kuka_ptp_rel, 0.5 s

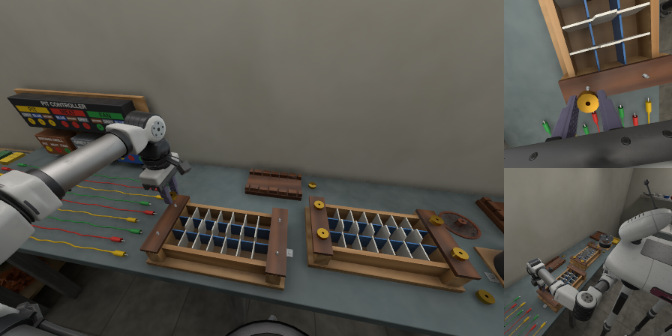R joints -97 109 86 104 71 89 -98, 595 327 988, 0 0 -100, -100 -1 0, 29. Torso joints 606. Base. Camera 254 16 1409, 77 15 -63, 19 -98 0

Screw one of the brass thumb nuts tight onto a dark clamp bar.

PTP_REL {A1 0.12, A2 -1.49, A3 2.14, A4 1.10, A5 2.00, A6 -1.92, A7 -0.58}
GRIP(0.0)
